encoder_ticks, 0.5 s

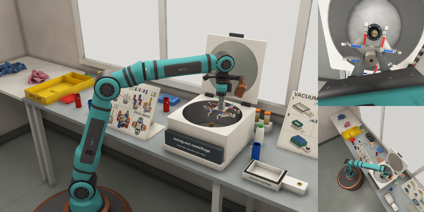R joints 39 14 72 0 94 19, 632 -459 1063, 0 1 -100, 85 53 0, 35. Base. Camera -566 -1323 1773, 60 67 -44, 73 -68 -3
2490,2205,2868,2050,3119,2264,35,0,0,2048

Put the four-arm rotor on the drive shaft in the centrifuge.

2475,2183,2930,2049,3074,2285,25,0,0,2048
